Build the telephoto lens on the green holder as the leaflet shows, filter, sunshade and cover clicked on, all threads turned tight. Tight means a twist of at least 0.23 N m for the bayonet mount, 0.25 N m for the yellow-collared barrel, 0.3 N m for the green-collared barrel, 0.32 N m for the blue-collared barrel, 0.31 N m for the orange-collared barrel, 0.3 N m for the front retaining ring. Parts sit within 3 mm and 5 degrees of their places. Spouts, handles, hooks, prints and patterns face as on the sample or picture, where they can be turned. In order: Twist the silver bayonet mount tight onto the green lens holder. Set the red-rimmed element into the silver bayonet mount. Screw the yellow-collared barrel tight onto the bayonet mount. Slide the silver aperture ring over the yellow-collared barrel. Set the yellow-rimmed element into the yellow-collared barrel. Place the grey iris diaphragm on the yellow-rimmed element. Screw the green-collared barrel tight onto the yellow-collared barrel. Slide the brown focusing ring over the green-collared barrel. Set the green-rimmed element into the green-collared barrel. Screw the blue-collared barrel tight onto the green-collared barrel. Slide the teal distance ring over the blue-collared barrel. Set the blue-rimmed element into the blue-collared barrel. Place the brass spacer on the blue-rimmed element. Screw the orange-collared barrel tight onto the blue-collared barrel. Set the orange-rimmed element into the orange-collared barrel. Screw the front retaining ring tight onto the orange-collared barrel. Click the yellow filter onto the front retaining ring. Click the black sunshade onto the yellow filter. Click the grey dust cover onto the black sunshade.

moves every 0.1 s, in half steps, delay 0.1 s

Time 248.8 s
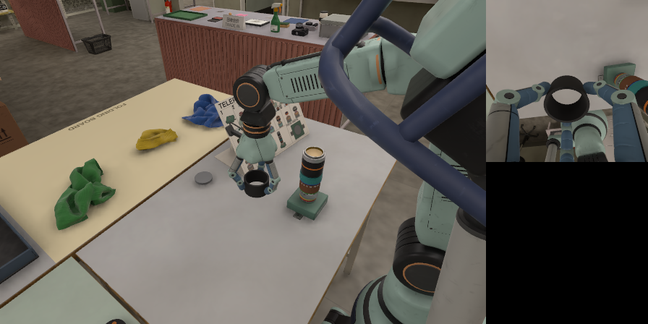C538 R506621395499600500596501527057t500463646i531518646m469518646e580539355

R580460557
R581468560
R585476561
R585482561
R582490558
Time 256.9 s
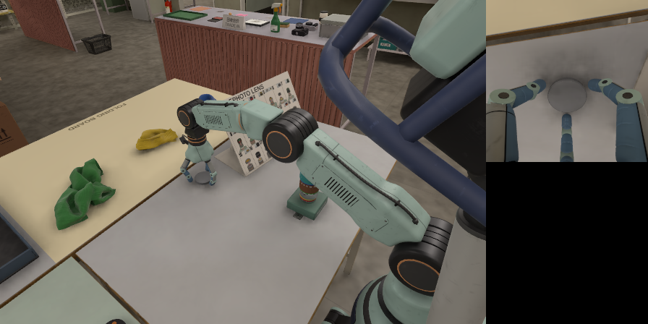C538 R457669454500600501596500528075t500455647i539523647m461522646e524592399

Rt500506500i495497500m505498500
R500500500500502500500t500502500i497499500m503499500
Rt500509499i489494498m511494498
Rt500505500i496498500m504498500
Rt500505500i496498500m504498500
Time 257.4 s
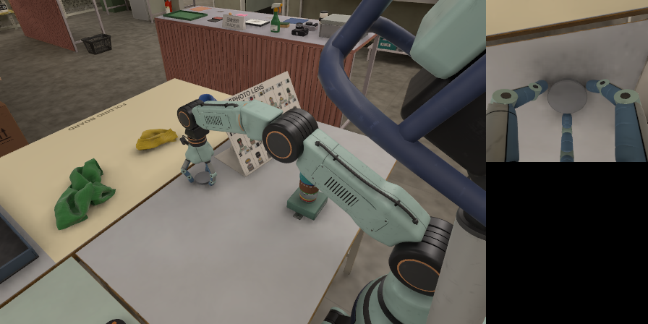C538 R457669454500600501596500528061t500461646i533519646m467519646e524592399

Rt500503500i495497500m504497500
Rt500511497i485491496m515491496
Rt500518494i476486491m523486491
Rt500520494i476486490m524486490
R502496501t500519494
R510478497
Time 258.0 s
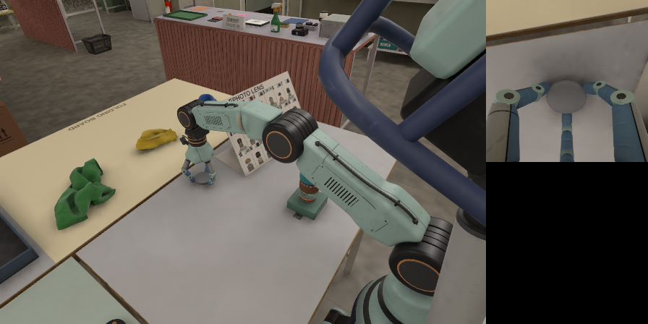C538 R457669454500600501596500528057t500463646i531518646m469518646e524592399

R522454493
R541434485
R558428480
R565424476
R568426475
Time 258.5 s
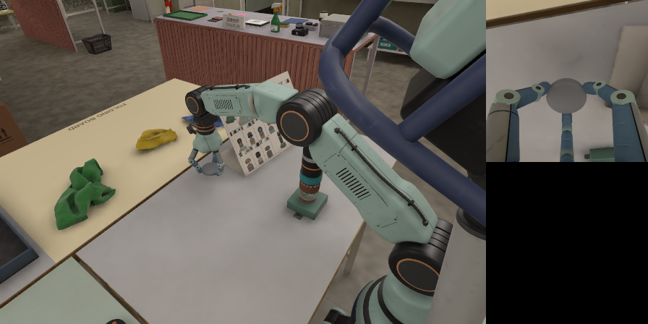C538 R467654450499600501596500528057t500463646i531518646m469518646e531578395

R568428475
R570428475
R570430473
R572432474
R573432472
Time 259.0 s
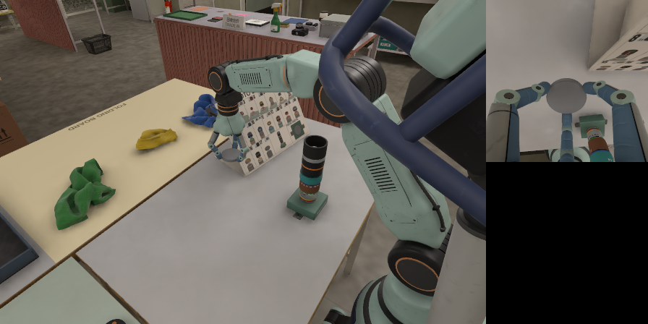C538 R487634443499600501596501528057t500463646i531518646m469518646e547558385

R573434472
R576436471
R577440472
R579442472
R582444471
